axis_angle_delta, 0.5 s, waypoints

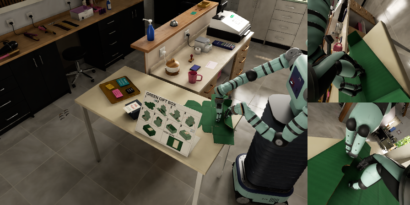R 490 16 875, 1 0 -100, 6 100 0, 43, tips 12 12 105, 18 67 106, 3 68 106. L 434 31 905, 34 6 -94, -15 99 0, 0, tips 12 -42 103, 17 -38 104, 4 -38 102. Base. Camera 728 1325 2113, 14 -74 -65, -99 -16 -2

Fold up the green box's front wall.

right position: 0.0 -0.4 -1.6; rotation: -0.92 0.37 0.09 1.6; gripper: 4.4; thumb: 0.2 -0.1 0.0; index: 0.0 -0.2 0.0; middle: 0.1 0.2 0.1
left position: 0.5 0.1 -1.7; rotation: 0.21 0.97 -0.08 1.3; thumb: 0.4 -1.9 -1.0; index: -0.2 1.3 -0.7; middle: 0.0 0.4 -0.1
base: 0.0 0.0 0.0
